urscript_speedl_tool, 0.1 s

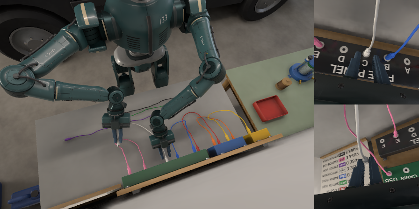R -130 767 152, 2 71 -71, 100 0 3, 11. L 89 867 99, 24 70 -68, 95 -2 31, 25. Base. Camera 1760, 5 92 39, 100 -5 0

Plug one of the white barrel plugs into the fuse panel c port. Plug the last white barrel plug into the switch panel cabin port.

speedl(in_tool([-0.138, 0.090, -0.012, -0.38, 0.01, -0.38]), a=5) # right
rq_move(254) # right
speedl(in_tool([0.110, 0.016, -0.129, -0.24, -0.02, -0.29]), a=5) # left
rq_move(196) # left
set_base([0.000, 0.000, 0.00])
